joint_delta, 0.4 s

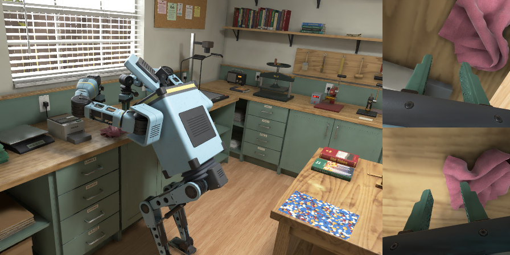R joints 153 15 -100 98 -64 84 63, 461 -11 142, 1 0 -100, -29 96 0, 40. L joints 135 29 -81 85 101 -98 -24, 572 128 142, 1 -12 -99, -99 -13 0, 40. Torso joints 280. Base. Camera -915 1332 735, 51 -79 -34, -83 -56 7

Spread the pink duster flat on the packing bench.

R500496476518499469646495 L479485500494484514429495 B500500500
